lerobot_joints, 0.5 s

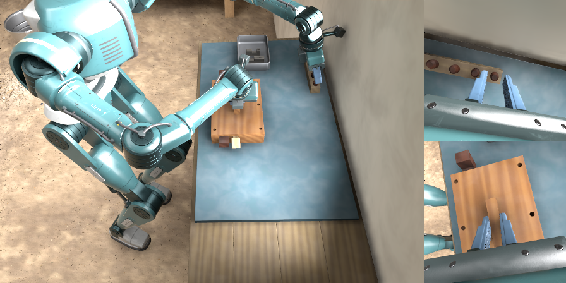R joints 78 20 -85 87 -80 69 -46, 441 53 874, -17 47 -87, 94 33 -1, 17. L joints 80 28 -79 59 68 -82 51, 648 236 875, 24 8 -97, 34 -94 1, 30. Torso joints 341. Base. Camera 714 -782 1756, -25 58 -77, 94 34 -5
{"right_j1.pos": 78.1, "right_j2.pos": 19.5, "right_j3.pos": -84.9, "right_j4.pos": 87.3, "right_j5.pos": -79.9, "right_j6.pos": 68.9, "right_j7.pos": -46.1, "right_grip.pos": 16, "left_j1.pos": 80.4, "left_j2.pos": 27.7, "left_j3.pos": -78.7, "left_j4.pos": 59.3, "left_j5.pos": 68.4, "left_j6.pos": -81.9, "left_j7.pos": 51.0, "left_grip.pos": 27, "t1.pos": 340.8, "forward.pos": 0.0, "left.pos": 0.0, "turn_left.pos": 0.0}

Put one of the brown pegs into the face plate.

{"right_j1.pos": 78.0, "right_j2.pos": 19.5, "right_j3.pos": -84.9, "right_j4.pos": 87.2, "right_j5.pos": -79.9, "right_j6.pos": 68.9, "right_j7.pos": -46.2, "right_grip.pos": 29, "left_j1.pos": 78.1, "left_j2.pos": 27.2, "left_j3.pos": -78.9, "left_j4.pos": 58.3, "left_j5.pos": 67.4, "left_j6.pos": -79.6, "left_j7.pos": 50.5, "left_grip.pos": 6, "t1.pos": 340.9, "forward.pos": 0.0, "left.pos": -0.1, "turn_left.pos": 0.0}
